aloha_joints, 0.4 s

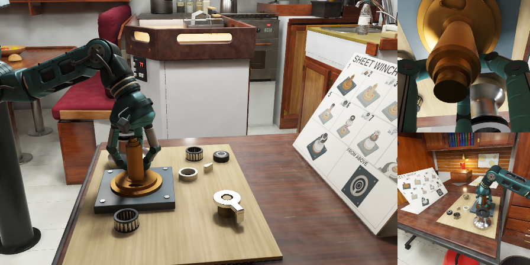R joints -1 2 109 -19 -75 -152, 446 -29 61, 0 -1 -100, -89 47 0, 23, tips 0 -24 152, 20 11 152, -10 6 148. Torso joints 717. Base. Camera 630 -761 417, -5 93 -36, 100 6 -1
[-0.018, 0.032, 1.903, -0.330, -1.312, -2.659, 0.15, 0.000, -0.024, 0.152, 0.020, 0.011, 0.152, -0.010, 0.006, 0.148, 0.717, 0.000, 0.000, 0.000]

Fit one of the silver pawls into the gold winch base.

[-0.024, 0.033, 1.920, -0.332, -1.330, -2.660, 0.21, 0.000, -0.029, 0.152, 0.024, 0.014, 0.152, -0.015, 0.008, 0.149, 0.717, 0.000, 0.000, 0.000]
